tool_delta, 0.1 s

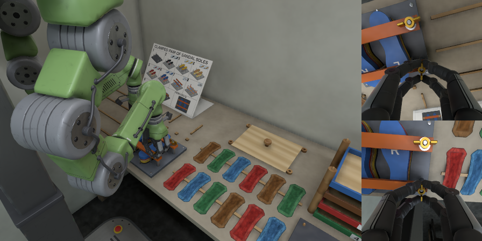R -99 623 656, -1 100 0, 80 1 -59, 0, tips 18 -7 146, 18 7 146, -18 6 146, -18 -8 146. L -194 623 866, 0 100 0, -55 0 83, 0, tips 19 7 146, 18 -7 146, -18 -7 146, -18 6 146. Base. Camera 709, -1 59 81, 100 1 0

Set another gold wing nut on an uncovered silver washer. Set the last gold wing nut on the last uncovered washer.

R499499501499501542500t501515492i500479488m500478488r500524488 L501500501500500555500t500484492i500523487m500522488r500478488 B500500500
